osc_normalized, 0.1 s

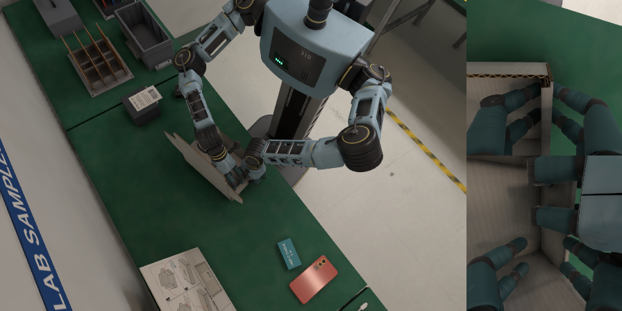R 490 63 77, 4 46 -88, 1 89 46, 43, tips 19 -28 131, 19 31 131, -19 29 131, -19 -29 131. L 419 99 41, 1 1 -100, 2 100 1, 2, tips 19 11 128, 19 -8 127, -19 -8 127, -19 10 129. Base. Camera 770 282 1102, -32 -25 -91, -66 75 2

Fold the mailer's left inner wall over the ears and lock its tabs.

[0.000, 0.000, 0.000, 0.000, 0.000, 0.000, 0.28, 0.000, 0.000, 0.000, 0.000, 0.000, 0.000, 0.000, 0.000, 0.000, 0.000, 0.000, 0.000, 0.000, 0.000, 0.000, 0.000, 0.000, 0.000, 1.00, 0.000, 0.000, 0.000, 0.000, 0.000, 0.000, 0.000, 0.000, 0.000, 0.000, 0.000, 0.000, 0.000, 0.000, 0.000]
